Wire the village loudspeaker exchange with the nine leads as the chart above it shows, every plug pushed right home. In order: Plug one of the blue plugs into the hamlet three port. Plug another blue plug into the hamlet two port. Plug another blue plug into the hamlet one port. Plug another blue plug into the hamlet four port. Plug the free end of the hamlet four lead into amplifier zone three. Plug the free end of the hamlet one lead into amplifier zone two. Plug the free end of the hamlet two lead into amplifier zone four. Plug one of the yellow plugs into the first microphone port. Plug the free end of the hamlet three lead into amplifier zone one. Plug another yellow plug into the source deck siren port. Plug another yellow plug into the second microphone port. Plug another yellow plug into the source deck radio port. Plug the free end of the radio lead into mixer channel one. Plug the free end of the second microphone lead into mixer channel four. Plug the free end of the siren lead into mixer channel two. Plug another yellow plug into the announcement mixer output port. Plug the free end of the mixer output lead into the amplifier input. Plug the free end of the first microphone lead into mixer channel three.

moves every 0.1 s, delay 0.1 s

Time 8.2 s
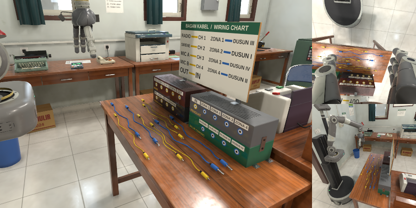C522 R424533493500600500450500587152t500408676i530590678m500590678r470590678e403429403

hold
Ri500503499r500503499
Ri500513494r500513494
Ri500520490r500520490
Ri500528482r500528482
Ri500522485r500522485
Ri500515489r500515489
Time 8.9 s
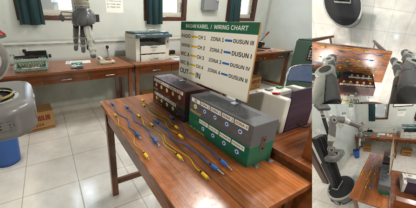C522 R424533493500600500450500587152t500407676i530613666m500590678r470613666e403430403

Ri500508494r500508494
hold
Rt500501500m500499500
R500497500t500509500m500491500
R500492500t500512500m500488500
R500492500t500511500m500489500
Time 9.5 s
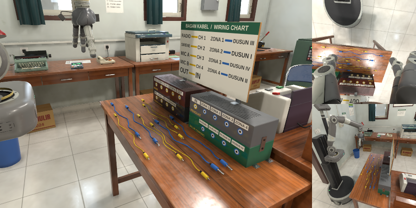C522 R424532493500600500450500587144t500414677i530624658m500582679r470624658e403429402

Rt500509499m500490499
Rt500508499m500489499
Rt500507500m500489500
Rt500507500m500488500
Rt500507500m500488500
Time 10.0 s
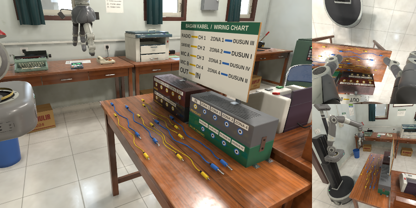C522 R424531493500600500450500587116t500426676i530624658m500566678r470624658e403429402

Rt500507500m500488500
Rt500508500m500488500 B501500505
Rt500508499m500488499 B505500516
Rt500509500m500488495 B509500529
R500500501t500510500m500488489 B512500540
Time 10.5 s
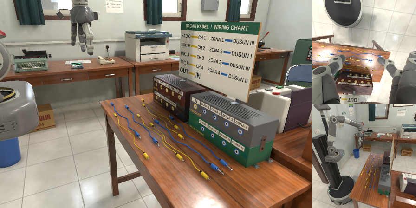C522 R420531496500600500446500584087t500437676i530624658m500547677r470624658e403429404

R499500500t500510500m500486483 B514501551
Rt500510500m500489487 B517501561
R499500500t500509500m500490493 B520501566
Rt500511493m500490498 B521501571
R500500500t500512489m500488499 B521502574
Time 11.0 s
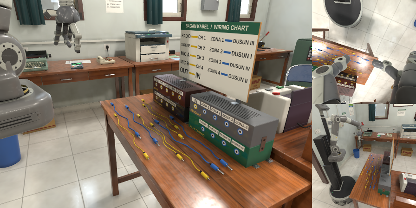C522 R398531508500600500428500570056t500450675i530624658m500529661r470624658e402429415

Rt500512485m500494499 B522502575
Rt500513487m500495500 B521501571
Rt500510491 B520501566
Rt500508496 B518501560
Rt500505499 B515501552
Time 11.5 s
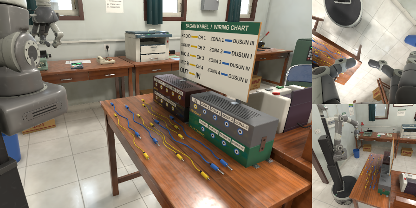C522 R371531515500600500413500550030t500467658i530624658m500521660r470624658e399429425

Rt500505501m500499500 B512501541
R501499500t500508501 B509501529
Rt500506500 B505500517
R502500500t500505500
Rt500500499m500497499
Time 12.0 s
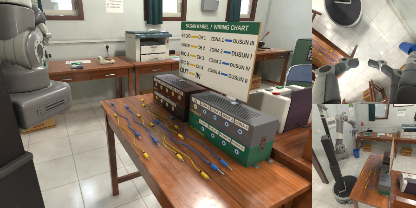C522 R358531516500600500408500539021t500476658i530624658m500520660r470624658e396429430

Rt500501500m500500499
Rt500501500m500501500
Rm500501500
hold
hold
R522508491501502500500
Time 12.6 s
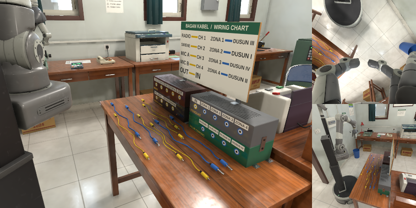C522 R358531516500600500408500540020t500477658i530624658m500520660r470624658e396429430

R544516481502503500500
R554518476502504500500
R553518477502504500500
R550519479502504500500
R551519478502504499500
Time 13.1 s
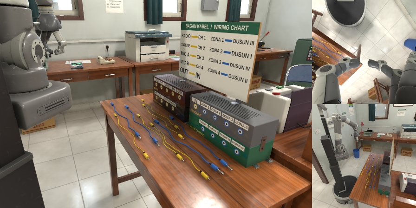C522 R385541504500600504411498546020t500477658i530624658m500520660r470624658e400426415

R552519477502504499500
R551519478502504499500
R550518478502504499500
R551518478502503499500
R551519478502503499500
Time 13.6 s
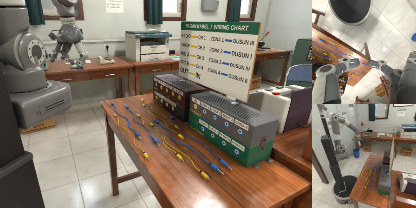C522 R413551492501600508415496552020t500477658i530624658m500520660r470624658e401425406

R551519479501504499500
R550519478501504498500
R551519478502504498500
R551518478502504498500
R551518478502504499500
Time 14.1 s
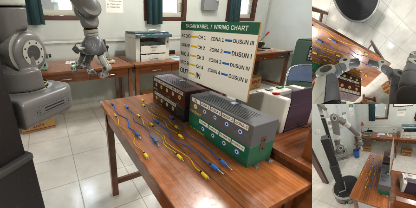C522 R442562479503599512419495558020t500477658i530624658m500520660r470624658e405425408

R551519478502504499500
R551519479502504498500
R552519479502504498500
R552519478502504498500
R551519478502505498500
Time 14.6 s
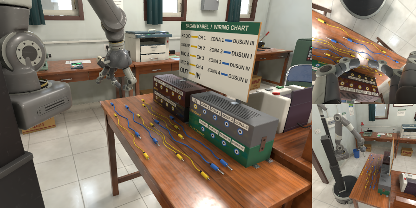C522 R467571468504599515423494563020t500477658i530624658m500520660r470624658e413427417

R551519479502505498500
R551519479502504498500
R552519478502504499500
R551519478502504499500
R551519479502504498500
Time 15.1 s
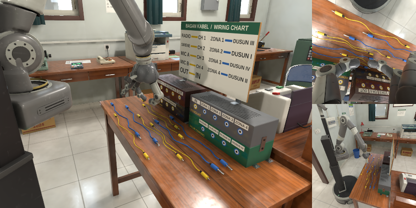C522 R498583455507598518428492569020t500477658i530624658m500520660r470624658e438435426

R551518479502504498500
R551518479502504498500
R551518479502504498500e538522496
R550519479502504498500
R550519479502504498500e538525480
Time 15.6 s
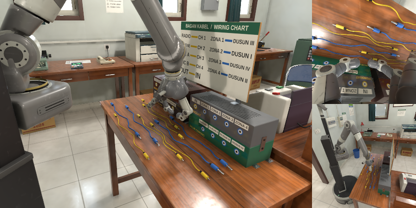C522 R524592443510597521433491574020t500477658i530624658m500520660r470624658e456445425

R551519479502504498500e538526467
R551520479503504498500e537528463
R549521480503504498500e534531470
R544523483502504498500e528532480
R537523486502504498500e523530487
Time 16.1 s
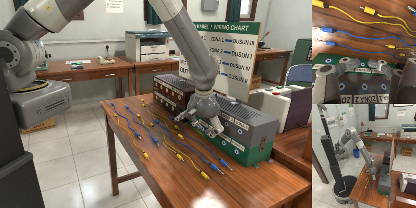C522 R551604431514596523439490578020t500477658i530624658m500520660r470624658e476461411

R526517490
R516511494501501498500
R508506498
R504502500500501499500
hold
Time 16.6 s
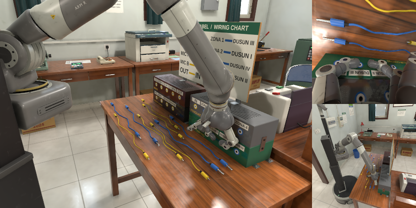C522 R562612427516596524441490580020t500477658i530624658m500520660r470624658e485472407

hold
hold
hold
hold
R502510501t500505499m500495500
R503520502
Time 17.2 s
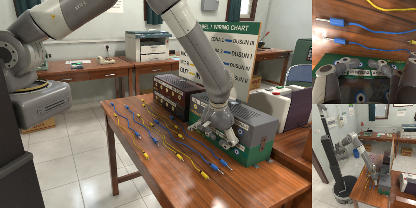C522 R562612427517596524441490580019t500477658i530624658m500520660r470624658e485472407

R503520502t500505500
R502514501t500504500m500495500
R500511501t500503500m500495500e505509493
R499511500t500503500e504508491
R500508500t500504500m500495500
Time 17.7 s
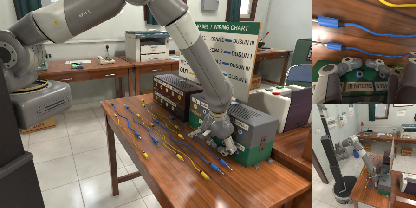C522 R563622428516596524441490580005t500483658i530624658m500512660r470624658e489480405

R499504500t500504500m500495500
R495501498t500505499
R490500494t500505499
R485500492
R481500491t500501499m500497499
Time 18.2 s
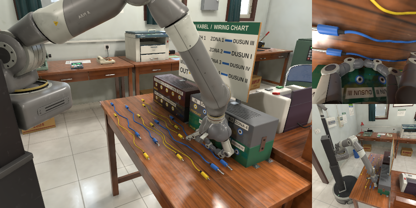C522 R559623426516596524441490580000t500488658i530624658m500508660r470624658e488478402

R479500490t500504497i500498502m500490495r500498502e495490481
R478500489t500509494i500495504m500483490r500495504e494491479
R478500488t500513492i500491507m500479486r500491507e493491480
R478500489i500491507r500491507e493492480
R478500490i500492506r500492506
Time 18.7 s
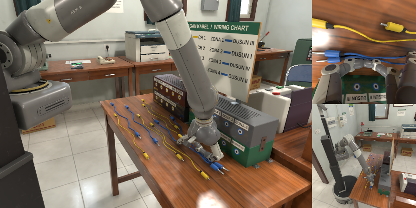C522 R547623420517596524441490580000t500489657i530616664m500506659r470616664e484473391

R478499489i500492505r500492505
R480495490i500492505r500492505
R485490492i500492505m500480486r500492505
R492484496i500492505r500492505
R498480500i500492505r500492505
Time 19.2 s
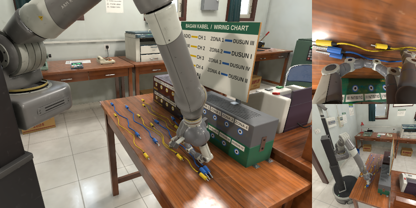C522 R538619415517596524441490580000t500489657i530605672m500506659r470604672e479467386

R501481501i500493503r500494503
R501485500i500496502
R500491500t500510493i500495502m500483488r500496502
R500496500t500506495i500491504m500489492r500492504
Rt500502498m500495496r500491504
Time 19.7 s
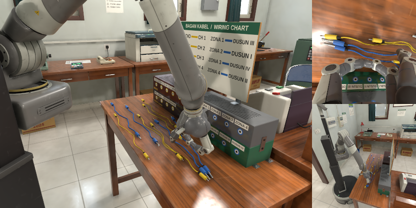C522 R538612416517596524441490580000t500489657i530597675m500506659r470597675e476462387

Rt500498500i500492503m500501500r500494503
Ri500503498r500503498
Ri500511495r500511494
R497500498500503500500i500514493m500500499r500512494
R483500489500513501500t500497500i500515492m500503500r500515492
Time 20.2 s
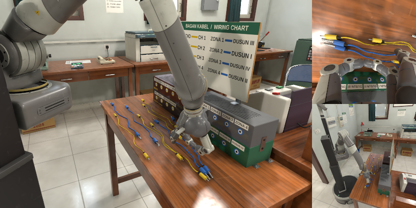C522 R538612415517596524443490581000t500487657i530598675m500508660r470599674e476462387

R468499479500524501500t500492500i500516490m500510500r500518489
R465499477499529501500t500489501i500516490m500514501r500518488
R470500480499529502500i500514490r500515489
R479501484500529502500t500495500i500511492r500510491
R487500487500529502500i500508493m500502500
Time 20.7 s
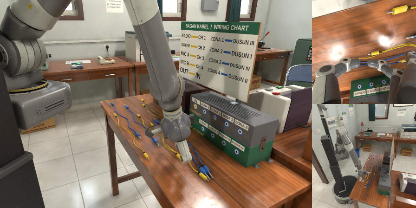C522 R523612405523596514486489598020t500477658i530618662m500521660r470621661e470455386

R493500490500529502500i500505496r500503497
R499500495500529502500t500500501m500499500r500505496
R505501497500529503500t500501501r500505496
R510501499500529502500r500504496
R513501502500529502500m500499500r500501499
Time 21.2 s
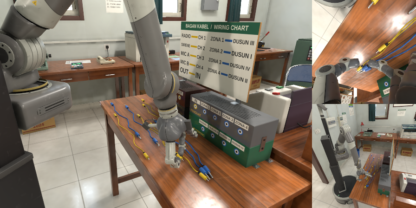C522 R522612401524597502542488590021t500476658i530625657m500521660r470624657e469453399

R516500502500529502500t500501500r500501499e504511558
R519499504500528502500r500503497e502515556
R520500504500529501500r500503497e502520556
R521500505501529501500e501524555
R522500505501529501500
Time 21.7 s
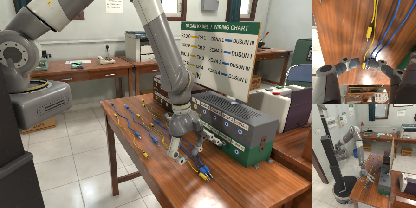C522 R532612402519598491584489553020t500477658i530625657m500520660r470623659e471459428

R521501504501529500500
R519501503501528500500
R516500502501526500500
R514500501501522500500
R509500500501516500500
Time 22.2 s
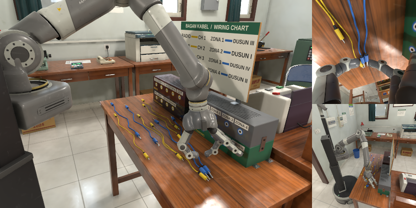C522 R543612403511598485599489499020t500477658i530625657m500520660r470622659e473477451

R505500500500510500500
R502500500500505500500
R502500500500502499500
hold
hold
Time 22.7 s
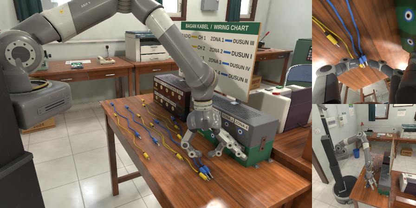C522 R544612403510598485599488488020t500477658i530624658m500520660r470622659e473480453

Ri500502498
hold
R500502500500500501500
R500511500501500503500
R500520500501499504500i500502498
R500522499500499503500
R500518500
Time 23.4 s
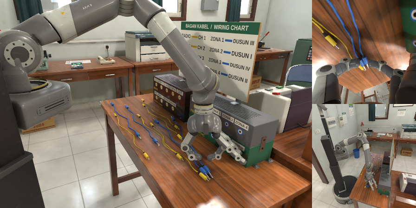C522 R544617403506599485599492488020t500477658i530624657m500520660r470622659e476483451

R500513500
R500509500i500501499
R500506500
Ri500501500
hold
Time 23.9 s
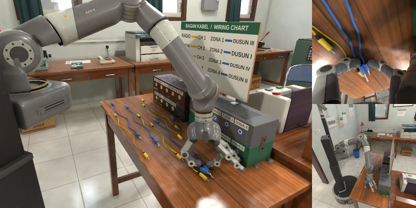C522 R544623403506599485599493489018t500479656i530624657m500520660r470622659e478487451

Rt500498503
Ri500501499
Rt500497504
Rt500501503m500496500r500502498
Rt500503502i500501499m500495500
